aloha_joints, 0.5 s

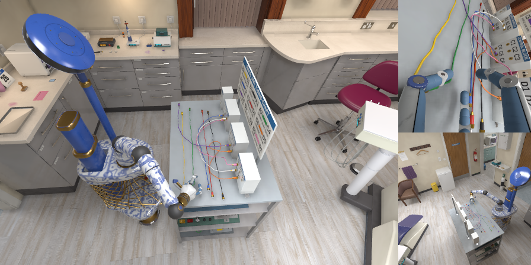R joints 47 53 -12 59 61 105 -65, 524 -282 948, 39 79 -47, 88 -17 45, 48, tips 0 -32 147, 28 16 147, -28 16 147. Torso joints 410. Base. Camera 496 -793 1968, 6 65 -75, 100 -7 2
[0.823, 0.918, -0.202, 1.025, 1.067, 1.837, -1.126, 0.34, 0.000, -0.032, 0.147, 0.028, 0.016, 0.147, -0.028, 0.016, 0.147, 0.410, 0.000, 0.000, 0.000]

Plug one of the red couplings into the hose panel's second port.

[0.808, 0.733, -0.223, 1.136, 1.050, 1.761, -1.135, 0.34, 0.000, -0.032, 0.147, 0.028, 0.016, 0.147, -0.028, 0.016, 0.147, 0.410, 0.000, 0.000, 0.000]
